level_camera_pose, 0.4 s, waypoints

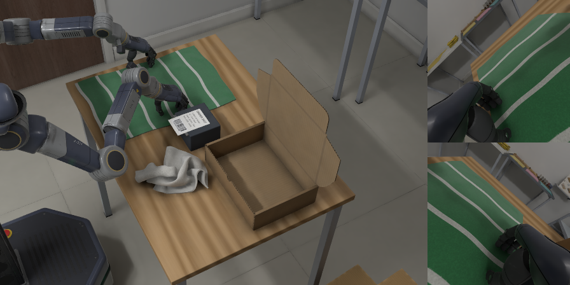R -145 1364 1367, 0 100 1, 86 -1 51, 47, tips 16 16 124, 21 78 126, 4 78 125, -12 79 122, -27 81 110. L -260 1363 1592, 0 100 1, -92 0 -39, 48, tips 15 -16 125, 21 -78 125, 4 -79 125, -12 -79 122, -28 -81 109. Base. Camera 1380, 0 75 66, 100 0 0
R464841592500600501586499551047t500500500i500500500m500500500r500500500l500500500 L435841648500600501408500461048t500500500i500500500m500500500r500500500l500500500 B500500500

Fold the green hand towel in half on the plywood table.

R463843591500600500586500551049t499499500i501501500m500501501 L435843648499600500408499461048t500501500i501499500m500501500l500501500
